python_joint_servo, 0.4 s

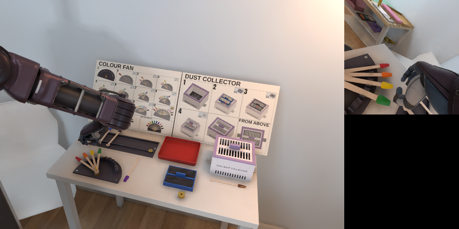R joints -20 54 4 75 101 -54 -84, 302 -424 37, -2 0 -100, 68 73 -1, 8, tips 15 25 91, 15 54 92, 5 36 62, -8 33 55, -18 33 50. Torso joints 810. Base. Camera -502 -142 722, 63 -56 -55, -64 -76 5
arm.servo_j([-0.352, 0.947, 0.062, 1.301, 1.763, -0.951, -1.473])
arm.gripper.move(0.008)
arm.move_thumb(0.015, 0.025, 0.091)
arm.move_index(0.015, 0.054, 0.092)
arm.move_middle(0.005, 0.036, 0.062)
arm.move_ring(-0.008, 0.033, 0.055)
arm.move_little(-0.018, 0.033, 0.050)
torso.move(0.810)
base.move(0.000, 0.000, 0.000)

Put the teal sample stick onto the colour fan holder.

arm.servo_j([0.110, 0.864, -0.119, 0.957, 1.629, -0.975, -1.383])
arm.move_middle(0.005, 0.037, 0.062)
